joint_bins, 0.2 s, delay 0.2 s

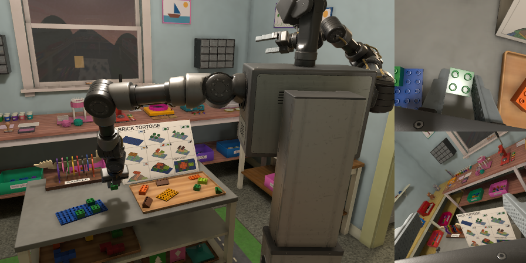R joints 99 24 -50 126 -65 -27 -21, 488 33 696, 55 82 -16, 71 -56 -43, 110. L joints -21 89 -44 93 8 -18 -71, 328 694 80, 52 23 -82, 42 -91 1, 30. Torso joints 835. Base. Camera -878 341 738, 95 -2 -31, -1 -100 2

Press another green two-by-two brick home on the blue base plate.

128 128 128 128 128 128 128 255 122 123 121 99 139 147 142 1 128 128 128 128
